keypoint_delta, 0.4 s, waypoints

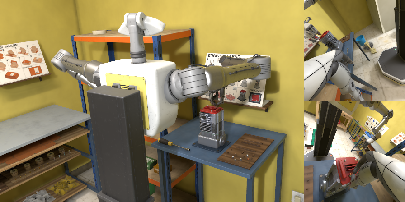R 333 572 1584, -3 100 -3, -100 -3 -7, 0, tips 18 43 122, 19 62 125, 7 47 73, -11 45 65. L -192 701 1605, 0 100 0, -93 0 36, 74, tips 9 10 133, 16 -112 134, 6 -47 81, -11 -43 72. Base. Camera 817, -2 31 95, 100 8 0

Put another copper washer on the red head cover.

R501501499505499499496499499t500504498i501496498m500500500r500500500 L500500500496500502504500499t500500500i500500500m500500500r500500500 B500500500
